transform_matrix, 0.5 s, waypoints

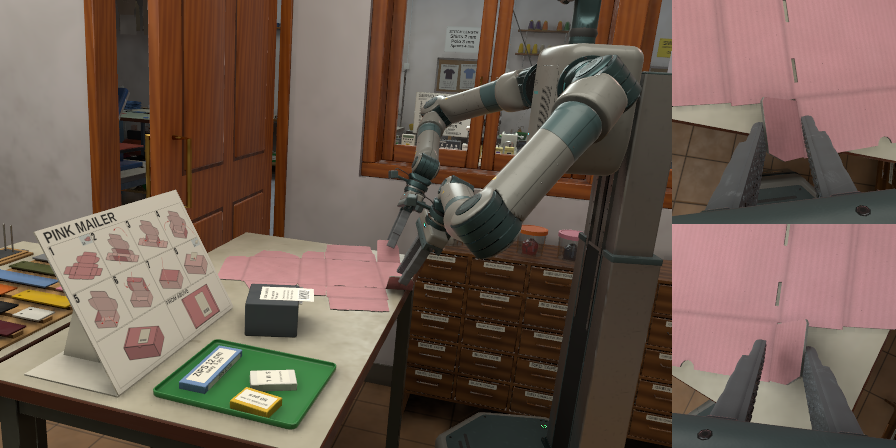R 460 -214 54, 35 27 -90, 8 -96 -26, 37. L 437 74 54, 39 -22 -89, 8 -96 27, 36. Base. Camera 565 1508 535, 4 -97 -24, -100 -5 6
right matrix: 0.933 0.079 0.351 0.460 -0.021 -0.962 0.271 -0.214 0.359 -0.260 -0.896 0.054; gripper: 0.037
left matrix: 0.917 0.079 0.390 0.437 0.175 -0.961 -0.216 0.074 0.358 0.267 -0.895 0.054; gripper: 0.036
base: 0.000 0.000 0.000

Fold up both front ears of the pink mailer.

right matrix: 0.838 0.075 0.541 0.448 -0.079 -0.963 0.256 -0.198 0.540 -0.258 -0.801 0.049; gripper: 0.024
left matrix: 0.815 0.074 0.574 0.428 0.210 -0.962 -0.174 0.055 0.539 0.263 -0.800 0.048; gripper: 0.024
base: 0.000 0.000 -0.001
